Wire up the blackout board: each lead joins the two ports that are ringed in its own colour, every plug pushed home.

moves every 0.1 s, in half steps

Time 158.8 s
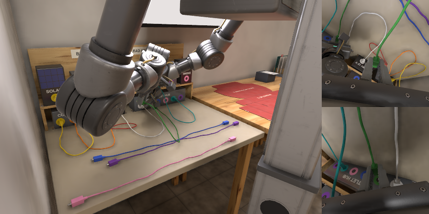C522 R494601497517579559427550454014e555528476 L484570434473586544442522422014e468533339

L583518528514532497500
L572508527513534496500
R502498499 L559502520513534494500
L543498514510530493500
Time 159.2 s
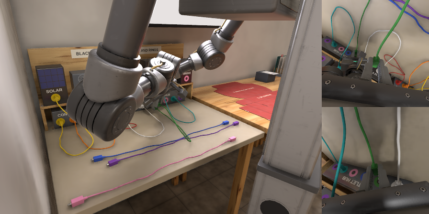C522 R494601497516579559427550453014e556528476 L499573439488582556426531439014e477537337

L528496511506524495500
L513496507504514498500
L504498503502506499500
hold
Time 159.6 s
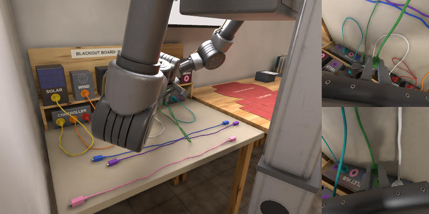C522 R494601497516579559427550453014e556528476 L503572440496580560421534450014e486540333

L500500500
hold
R496498506
R487498520
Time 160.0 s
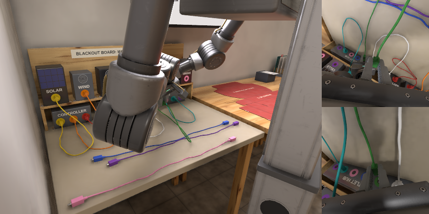C522 R494601497516579559427550453014e556528476 L503572440496580560421534450014e486540333

R481498530
R479498530
R482500527
R485498523
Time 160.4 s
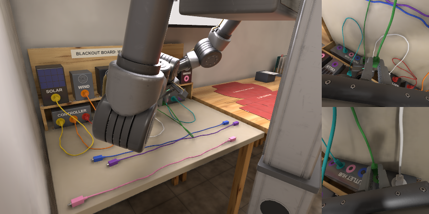C522 R490601503517579559427550453014e552526477 L503572440496580560421534449014e486540333

R487500520500500500500
R487500520
R488498521
R487498522
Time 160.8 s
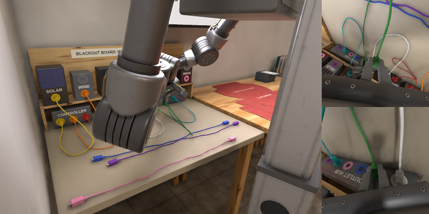C522 R488601506517580558427550453014e549524477 L503572440496580560421534450014e486540333

R486498525
R485498528
R484498530
hold
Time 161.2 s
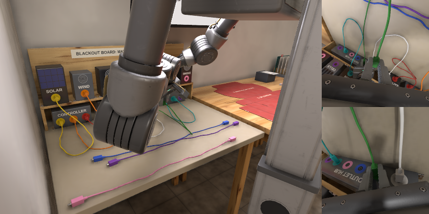C522 R488601507518580557427550453014e547523476 L503572439496580560421534450014e486540333

hold
R493498517
R499498507
R500498504
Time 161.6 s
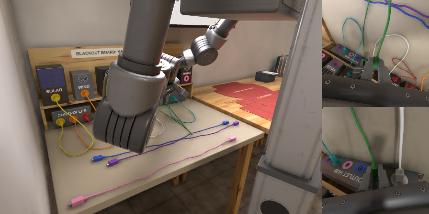C522 R488601507518580558427550453014e548524477 L503572440496580560421534449014e486540333

R500498504503500501511
R500498504503500501500
hold
hold
